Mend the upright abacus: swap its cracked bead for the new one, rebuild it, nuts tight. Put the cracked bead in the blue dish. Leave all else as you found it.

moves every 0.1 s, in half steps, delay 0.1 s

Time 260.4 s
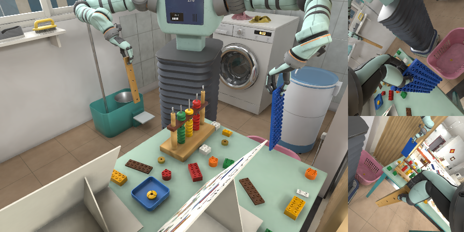C533 R448589496509600501577493436006t512527604i515545604m506546604e384546570 L586592426510598483573481434001t514468604i521454605m505454604e621528481

L506482537509476507500
L506484551507474507500t501478489i497512496m499512494
L507486555507474509500t501479490i497511496m499511494
L507486557507474509500t502476487i496511495m499513492
L505486557507474507500t503473485i496513494
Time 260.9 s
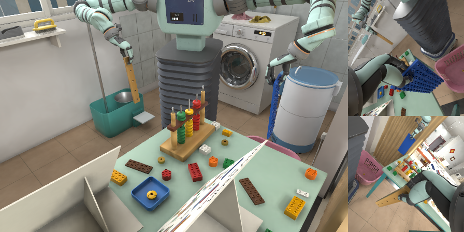C533 R448589496509600501577493436006t512527604i515545604m506546604e384546570 L587589437507599491587490451001t513468604i522454605m503454605e628523490

L505488555507474507500t503472484i496513494m501514492
L506490547505480507500m498516490
L504490537503484504500i495511495
L502490532503486504500i495512495m500515491
Rt504530485i501484492 L504492533503486504500
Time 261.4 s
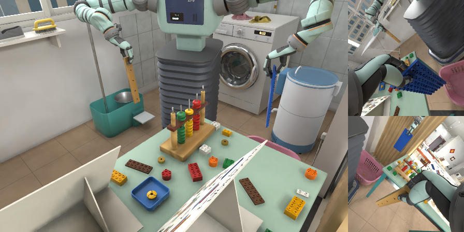C533 R448589496509600501577493436006t512527604i515545604m506546604e384546570 L588587449503600497595496470000t513467603i522454605m504454604e634515502

L504492531505486505500t503478489i497511495m500512493
Ri500486493m498489494 L503492525503490504500t502479490
Rt505530486i498490495m497487492 Lt502480490i497511495
Rt507529486i497493497 Lt502481492i497508497m502509496
Ri496495498 Lm503508496
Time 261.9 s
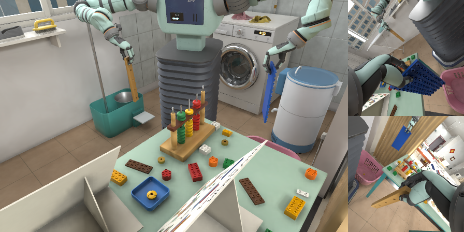C533 R448589496509600501577493436005t509528604i522544604m507548605e384546569 L589586455500600499598500478001t512468603i521454605m502455604e636511508

Rt509529486i497492496m496484490
Li497509496m501511494
Rt508528487i496489495m497484491 L500496504
Ri496488495m499487494 Lm499513492
Ri496487494m500490495
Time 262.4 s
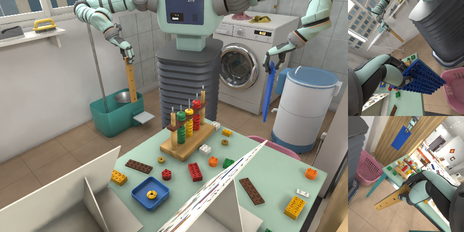C533 R448589496509600501577493436006t513528604i520548605m503546604e384546569 L589586455500600499598500478001t513467604i520454605m506454605e636511508

Ri497485493m501492496 Lt501481491m500511493
Li498510496m503505497 B499500502
Rt503527487i498482492 Lt501481491m502506497 B497500510
Li498509496m499511494 B494500522
B490500535
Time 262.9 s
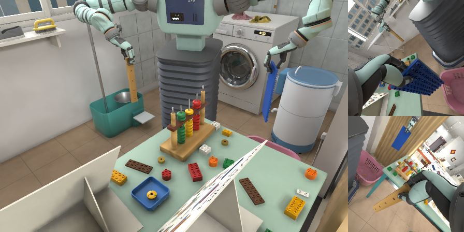C533 R449589495510600501578493438006t515529604i516549605m504546604e384546568 L592586457500600500598500480001t513467603i521454605m505454604e637512510

Rt501526487i501479489m501491495 B487500546
Li498508497m496513492 B485500554
B482500562
Rt499527487i498484493m499489494 B480499569
Rt501528487i497487495m499487493 Lm498512494 B480499573
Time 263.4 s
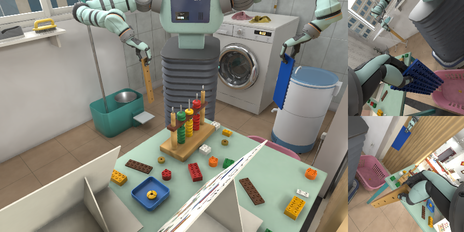C533 R472589491509600504590494458006t513528604i522546604m506547605e391546545 L619586486500600500600500503001t514468603i521454605m506455604e651511550

Rt503528487i496491496 B479499575
Ri495494498m498485492 Lm500509495 B479499574
Rt506528487i497491496m496483490 Li498509496m503504498 B480499571
Ri497488495m497484491 B481500567
Ri497487494m499486493 Lt500481492i498510497m500511495 B483500561
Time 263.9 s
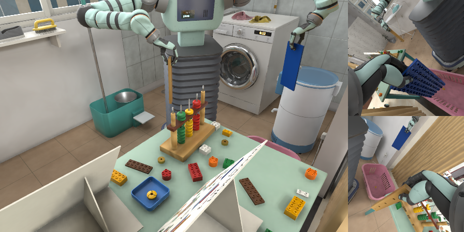C533 R498589492507600506599494484006t513529604i521547605m503547605e406547522 L641586528500600499595500531001t513467603i521454605m505454605e654512598

Rm501490495 Li498509497m499513493 B486500552
Ri497485493m502492496 B488500542
Li497507497m496515491 B491500531
Rt503527487m501489494 B495500518
B498500508
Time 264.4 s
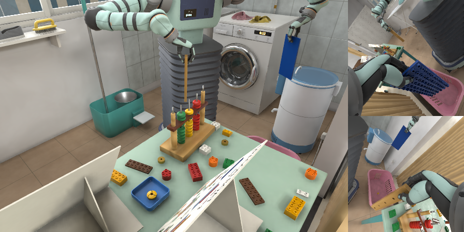C533 R512589495507600507600494499006t513529604i521547605m505547605e416547511 L648586552500600499590500544001t513468604i521455605m506455605e651512623

Ri497486494m500487493 Li498508497m498513492 B504502510
Rm498486492 B510506522
Ri496488494m496485491 Lt501479491m499511494 B516510537
Ri495491496m496484490 Lm501508496 B522513550
B526516560
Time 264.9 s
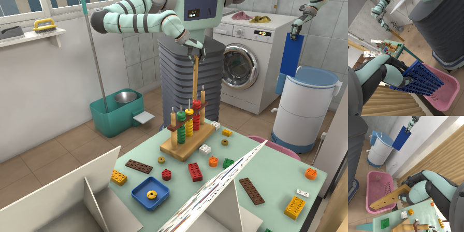C533 R525589491506600507599493508006t513529604i522546605m508548605e426547501 L655585560501600499585500552001t512468604i521455605m503455604e652512629

Rt505527487i496488494m497485491 Lm501510495 B528518566
Ri496486493m500488494 B529519568
Lt501480491m500512493 B528518567
Ri497485493m498487493 Lm499513492 B526517562
Lm498514491 B523514553
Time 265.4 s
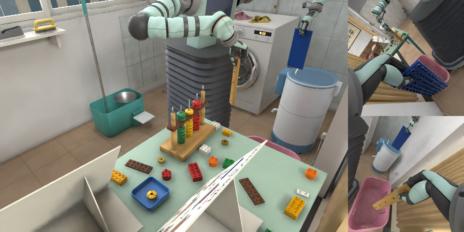C533 R568589485504600509594494532006t514529604i518548605m505547604e468546471 L677586585500600500570500572001t512468604i521455605m507454605e655511651

Rt503527487i498484493m500489495 B518511542
Ri497485494m502493497 Lt502480491m501510494 B512508529
B505504513
Rt502527487i496487494m500488493
Lm500512493
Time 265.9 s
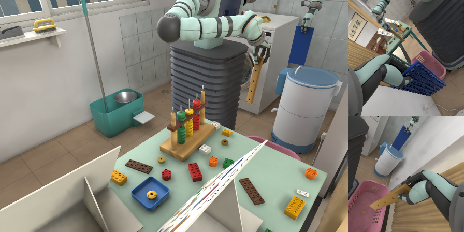C533 R587589487503600509590494543006t513529604i523547605m506548605e493546459 L684586598500600499561500579001t512468604i521455605m505454605e654511663

Ri495488494m498486492
Rt504527487i496487494m496484491 Lm498514492
Rm497485492 Lt502480491i498507497m496515491
Rm502490495
Rm500488494 Lm500512494
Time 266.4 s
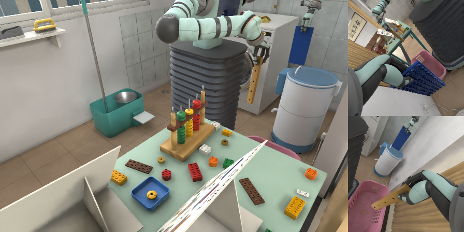C533 R587589487503600509590494543006t514528604i522547605m507547605e494547459 L684586598500600500561500579001t512468604i521455605m505454604e655512663

Rm497486492
Lm498513493
Lm496515491
Rm500489494
Lt502480491m499513492
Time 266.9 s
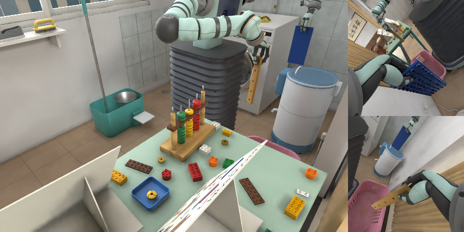C533 R587589487503600509590493543006t514528604i522547605m503547605e494547459 L684586598500600500561500579001t512468604i521455605m505455605e655512663

Lm499512493
Lm500510494
Lm502508496
R502512500500504500500 L489510489m501510495
R510534499498512502500 L480530469500498500500
